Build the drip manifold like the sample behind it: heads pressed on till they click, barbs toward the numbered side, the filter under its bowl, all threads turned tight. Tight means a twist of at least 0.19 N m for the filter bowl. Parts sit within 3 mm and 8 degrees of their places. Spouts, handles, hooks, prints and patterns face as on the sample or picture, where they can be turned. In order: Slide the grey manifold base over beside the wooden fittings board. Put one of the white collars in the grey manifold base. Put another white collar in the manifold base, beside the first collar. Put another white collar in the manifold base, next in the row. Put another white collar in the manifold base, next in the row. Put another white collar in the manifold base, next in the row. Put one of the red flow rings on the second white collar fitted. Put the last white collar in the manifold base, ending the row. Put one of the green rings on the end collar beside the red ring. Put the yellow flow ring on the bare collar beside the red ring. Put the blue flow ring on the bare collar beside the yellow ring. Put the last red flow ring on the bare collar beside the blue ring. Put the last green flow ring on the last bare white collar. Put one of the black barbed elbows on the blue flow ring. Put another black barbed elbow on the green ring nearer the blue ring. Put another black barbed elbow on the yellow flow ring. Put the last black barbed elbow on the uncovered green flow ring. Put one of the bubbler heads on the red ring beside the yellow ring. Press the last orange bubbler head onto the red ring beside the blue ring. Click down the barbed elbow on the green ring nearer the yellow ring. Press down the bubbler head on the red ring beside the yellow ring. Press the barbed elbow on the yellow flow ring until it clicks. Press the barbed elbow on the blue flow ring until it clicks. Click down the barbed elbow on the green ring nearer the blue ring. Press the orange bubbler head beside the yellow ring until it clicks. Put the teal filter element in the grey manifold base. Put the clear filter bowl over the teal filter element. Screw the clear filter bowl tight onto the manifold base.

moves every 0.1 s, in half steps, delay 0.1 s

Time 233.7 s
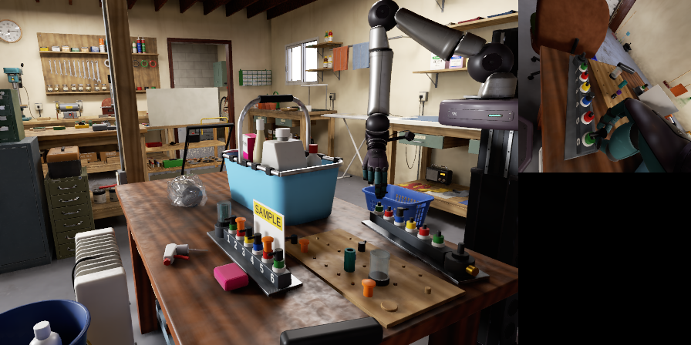C513 R595580518501600497468497405011t515533624i524558626m506560625r490543556l478541551e604441556

R502518501
R502518501
R502516501
R502516501
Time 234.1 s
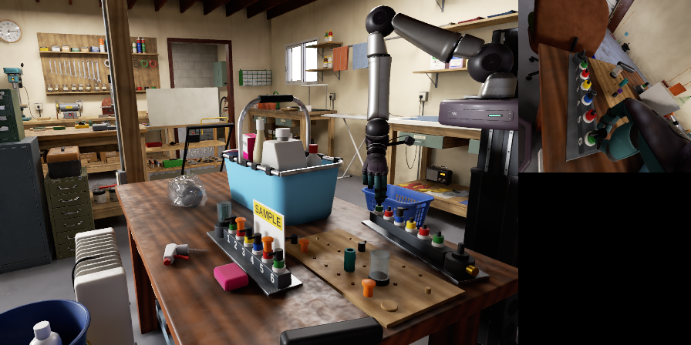C513 R595583518501600496468496405011t515533624i524558626m506560625r490543556l478541551e603445558

hold
hold
hold
hold
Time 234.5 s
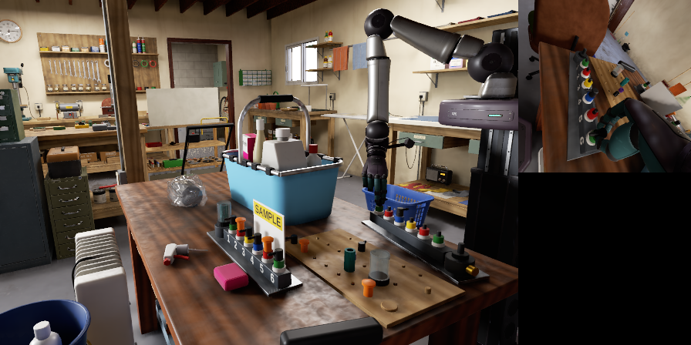C513 R595585518500600496468497405011t515533624i524558626m506560625r490543556l478541551e602448558

R502502501t500505499i500497499m500497499
Rt500499500i500499500m500499500
Rt500498500i500502500m500502500
Rt500496500i499504500m500504500
R503496499t500494500i500510499m500507500r500499502l500499501
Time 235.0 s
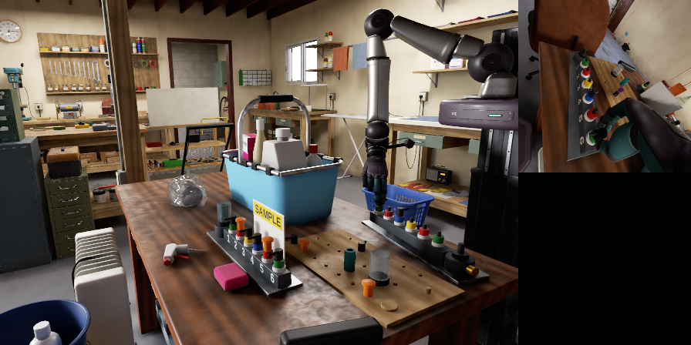C513 R595585518500600496468497405015t515531624i524560626m506561625r490543556l478541551e602448558

R503486499t500496500i499509499m500507500r500498506l501498505
R502470497i500505499m500503500r500499505
R499458494500498500500i500501500r500499503
R493458483502492501500i500499500r500500502l500500502
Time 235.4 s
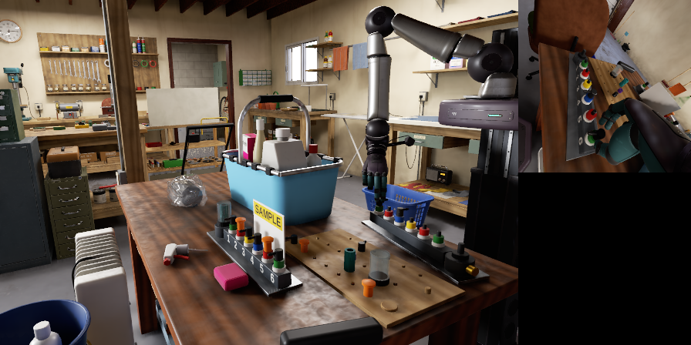C513 R595583518500600496467497406027t515526624i523569625m506568625r490541561l479539555e603446558

R483466464502486501500r500500502e501466460
R467478438504478501500r500500502l500500502e486480439
R453488417504470501500r500500502
R443494395504460501500r500500502l501500502
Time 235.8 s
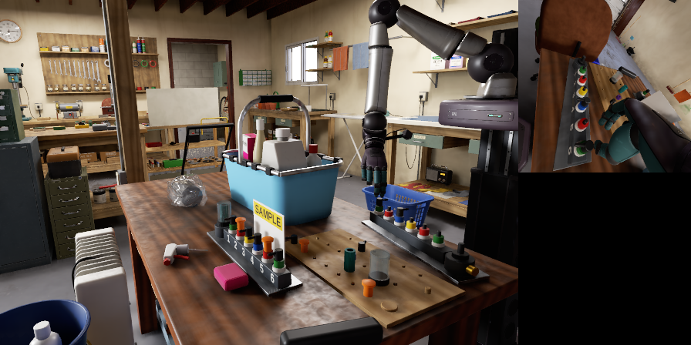C513 R592578513500600497474498403027t515526624i523568625m506567625r490541563l478539557e603440551

R437498384503456502500r500500502
R434500377502454501500l500500502
R433500379502454501500l500500501
R437498384500456500500
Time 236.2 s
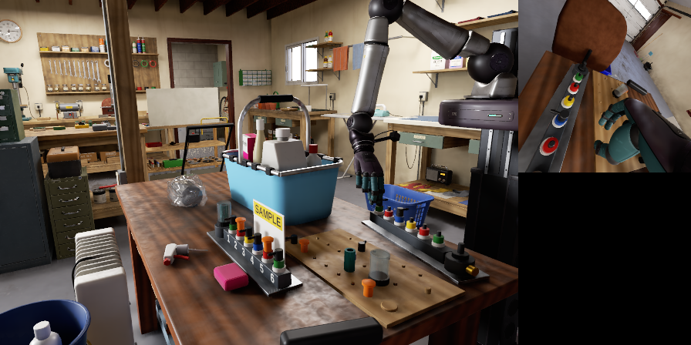C513 R580577491500600500502500400027t515526624i523568625m506567625r490541565l479539559e597440530

R440500393500460500500e487532396
R450506410500466500500e488538419
R460516428500472500500
R474534450499480502500
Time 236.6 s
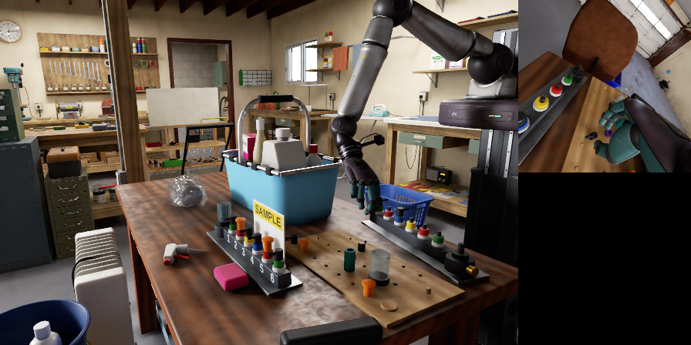C513 R570578474501600500525500403027t515526624i523568625m506567625r490541565l479539560e594445511

R483550469499488502500
R491560484
R497562493
R501552498
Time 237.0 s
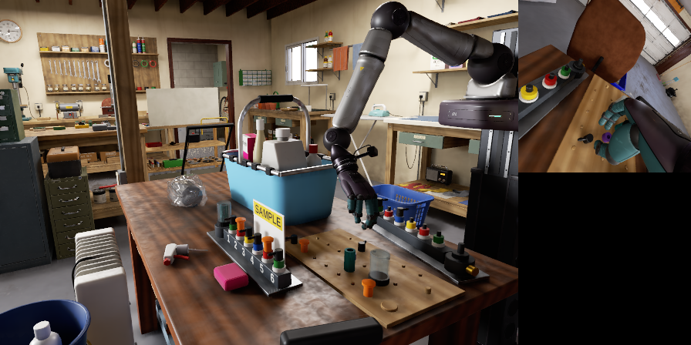C513 R567586468500600500532500405027t515526624i523568625m506567625r490541565l479539560e591454505

R502540501
R502526501
hold
R500506500
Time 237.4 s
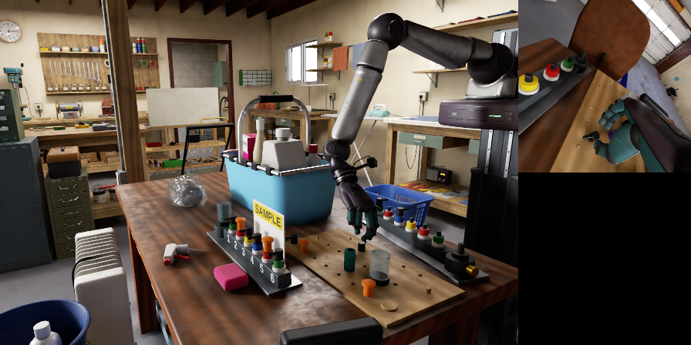C513 R567593468500600500532500405027t515526624i523568625m506567625r490541565l479539560e589461505

hold
R502500501
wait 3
R502504501500498500500
R503512502
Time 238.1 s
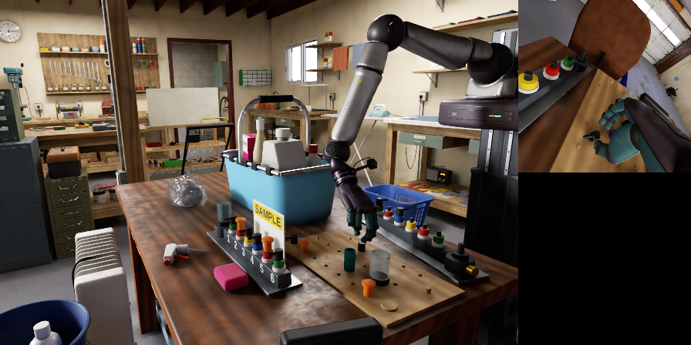C513 R567594468500600500532500405027t515526624i523568625m506567625r490541565l479539560e589462505

R503520502e494522505
R502526501
R501524503
R501520503
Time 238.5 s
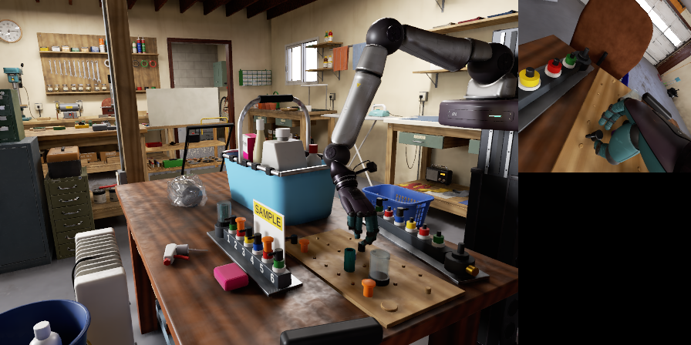C513 R567597468500600500533500405027t515526624i523568625m506567625r490541565l479539560e588465505

hold
hold
hold
R502500501
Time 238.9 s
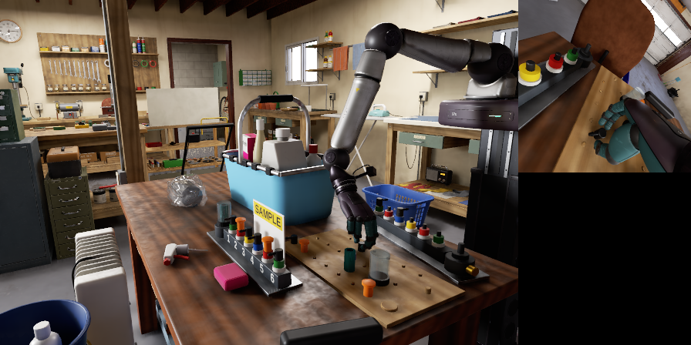C513 R567599468500600500533500405027t515526624i523568625m506567625r490541565l479539560e588467505

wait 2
R502500501t500504500i500496500m500495500
R503502499
Ri500496500m500495500
Rt500503500i500496500m500495500
Rt500503500i500496500m500495500
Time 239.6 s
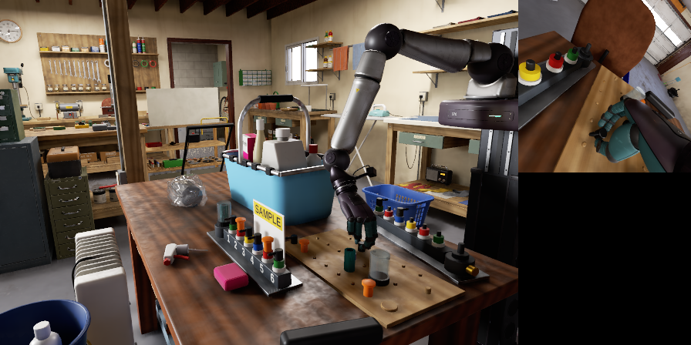C513 R567600468500600500533500405019t515530624i523564625m506562625r490541565l479539560e588468505

Rt500503500i500496500m500495500
Rt500498500i500496500m500500499
R502498501i500496500m500501499
R501494503t500501500i500499500m500499499
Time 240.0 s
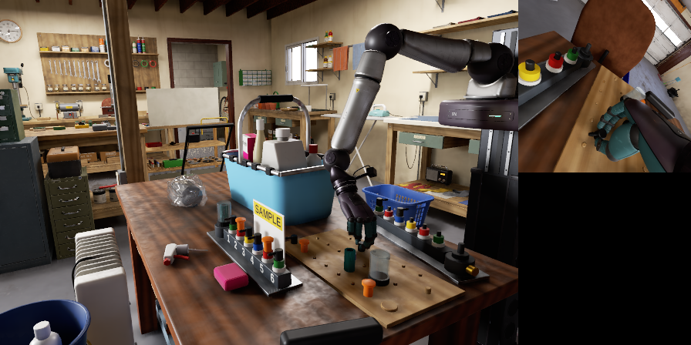C513 R567600468500600500533500405014t515530624i524559625m506559626r490541565l479539560e588468505

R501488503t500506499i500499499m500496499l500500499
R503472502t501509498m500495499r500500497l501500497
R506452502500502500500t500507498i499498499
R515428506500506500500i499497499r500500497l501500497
